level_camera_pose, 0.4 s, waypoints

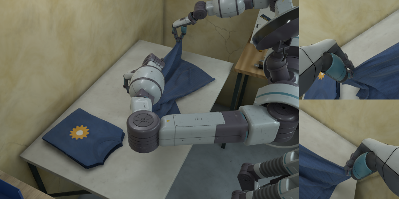R 180 1017 1766, -4 100 2, -89 -4 45, 0, tips 20 49 153, 30 58 154, 6 63 153. L -91 1017 1231, -3 100 2, 89 3 -45, 0, tips 22 -42 154, 31 -62 155, 5 -61 154. Base. Camera 1989, -1 66 75, 100 1 0
R545754692496600502411496545000t500500500i500500500m500500500 L477754558497600502589503455000t500500500i500500500m500500500 B500500500

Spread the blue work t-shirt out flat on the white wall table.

R541764694499600501411499545000t505529487i498483492m501491496 L473763560499600501589501455000t502468487i497521490m501509495 B499500500
